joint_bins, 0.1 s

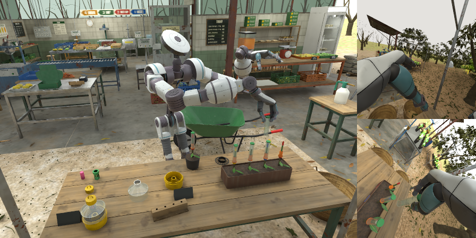R joints 99 13 -74 76 64 -64 -6, 851 148 459, 34 -15 -93, 47 88 3, 19, tips 22 37 153, 33 78 155, 9 76 154. L joints 46 61 13 135 35 -89 84, 590 449 715, 81 -20 -55, -49 -75 -44, 119, tips 21 14 152, 30 -130 154, 6 -130 154. Torso joints 541. Base. Camera 1609 -963 1041, -77 48 -42, 54 84 -2

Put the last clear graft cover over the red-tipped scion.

127 119 129 115 131 133 116 9 128 128 128 128 128 128 128 128 128 128 128 128 128 128 128 128 255 128 128 128 128 128 128 128 128 128 128 128 128 128
